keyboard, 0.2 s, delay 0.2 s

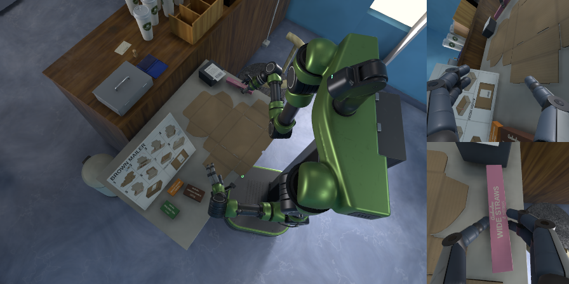R 229 1341 932, -47 80 37, 50 -10 86, 25, tips 0 -21 145, 12 22 146, -12 21 147. L 58 1268 368, -15 34 93, 46 86 -24, 95, tips 0 57 146, 12 -55 147, -12 -55 147. Base. Camera 2170, 3 92 39, 100 -4 0

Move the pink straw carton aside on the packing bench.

R> f7 s1 x15
